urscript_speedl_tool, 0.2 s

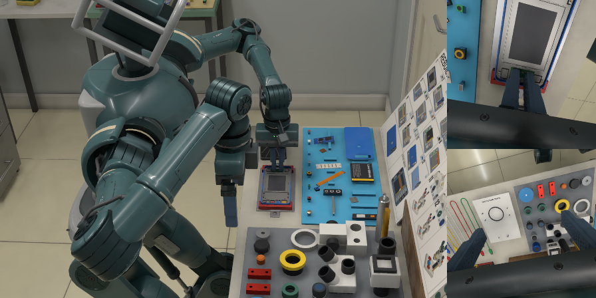R -24 734 896, 0 100 0, 11 0 99, 110. L 83 1032 1389, -1 100 -6, -99 0 11, 8. Base. Camera 1061, -3 57 82, 100 6 0

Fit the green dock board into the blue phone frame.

speedl(in_tool([0.000, 0.000, 0.000, 0.00, 0.00, 0.00]), a=5) # right
rq_move(0) # right
speedl(in_tool([0.000, 0.000, 0.000, 0.00, 0.00, 0.00]), a=5) # left
rq_move(225) # left
set_base([0.000, 0.000, 0.00])
